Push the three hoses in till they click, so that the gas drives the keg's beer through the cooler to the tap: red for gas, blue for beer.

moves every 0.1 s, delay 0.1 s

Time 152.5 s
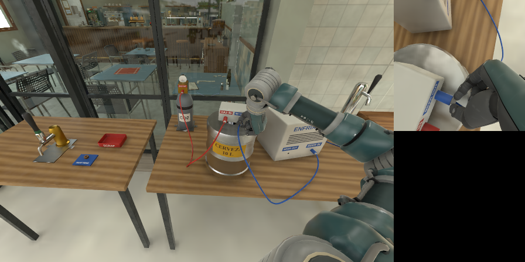C536 R543588384454568558577562488007t515531624i515563625m506544570r490541563l479540556e601560304 E456536

Rt500495500i499505500m500500502r500500502l500500502
R499499499t500499500i500501500r500500502
Ri500499500m500500502l500500502
Rm500500502
R500498498m500500502
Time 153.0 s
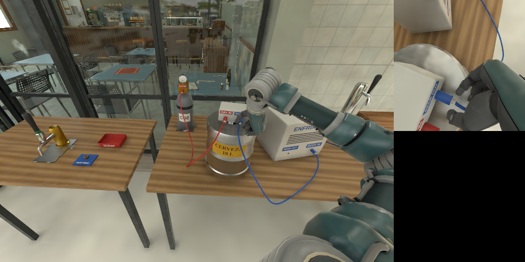C536 R543588385454568558577562488014t515526624i515568625m506543572r490540566l478540558e601560304 E456536

R504492495m500500502l501499501
R509486491
R512481484
R512481479e506506488
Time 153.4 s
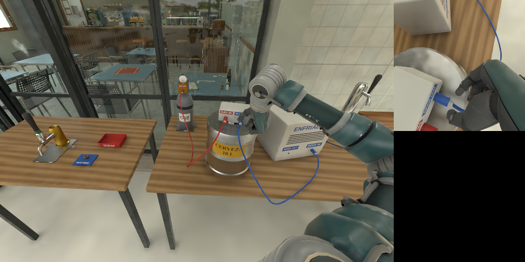C536 R546583381454568558577562488014t515526624i515567625m506543574r490540566l479539560e603560302 E456536

R509484479
R506488484
R503494491
R500498496
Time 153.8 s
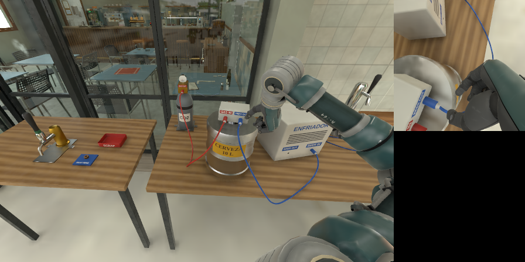C536 R549578375454567558577562489014t515526624i515567625m506543574r490540566l479539560e604562299 E456536

hold
hold
R501497497500498500500
R504495494501496500500
R507501491501494500500
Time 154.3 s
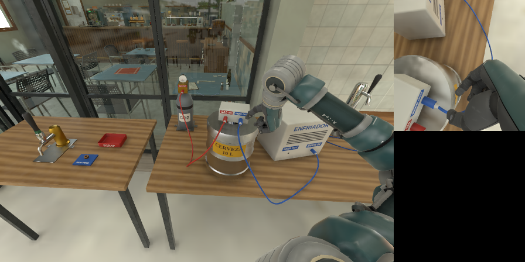C536 R550578375454568557578562489014t515526624i515567625m506543574r490540566l479539560e605562298 E456536

R508509489502492500500
R507512490502493500500
R505510492501495500500
R501506496500497500500
